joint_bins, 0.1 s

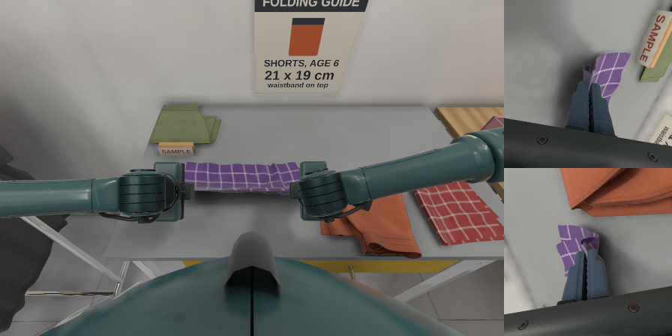R joints 81 34 -113 123 -149 84 14, 435 -131 845, 59 -12 -79, -80 0 -60, 2. L joints 64 49 -95 127 -155 78 -2, 432 160 846, 59 0 -81, 81 0 59, 2. Torso joints 389. Base. Head 0 50. Camera 106 0 1313, 64 0 -76, 0 -100 0

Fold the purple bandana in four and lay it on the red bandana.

124 127 125 129 122 130 132 7 123 128 125 129 120 128 132 7 128 128 128 128 128 128
